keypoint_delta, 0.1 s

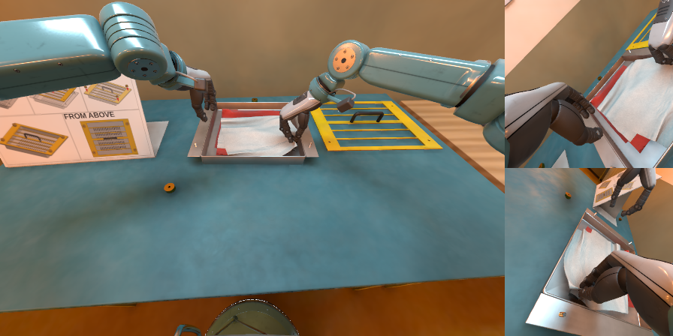R 122 331 398, 13 99 -4, -95 14 28, 0, tips 14 38 125, 20 51 126, 4 50 125. L -122 249 410, 3 99 14, -21 14 -97, 30, tips 15 -24 124, 21 -69 126, 4 -69 125. Base. Head 0 50. Camera 378, 0 77 64, 100 0 0

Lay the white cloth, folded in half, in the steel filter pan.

R500500500504499499496501501t503522492i499486494m500494497 L505506496503499510497501490t500495500i500506500m500505500 E499500
